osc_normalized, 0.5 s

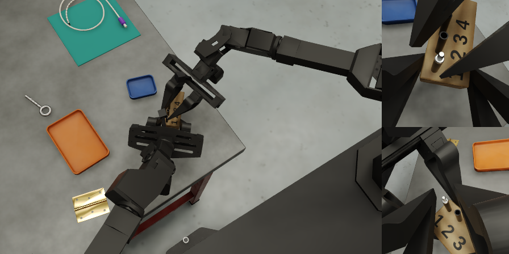R 441 -21 153, -22 80 -56, 96 29 4, 18. L 432 -24 111, 54 -44 -72, -63 -77 1, 39. Camera 180 134 845, 28 -24 -93, -51 -86 7

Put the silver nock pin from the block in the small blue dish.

[-0.001, 0.001, 0.002, -0.002, 0.005, 0.000, 1.00, 0.005, 0.005, 0.001, -0.002, 0.001, 0.004, 0.12]
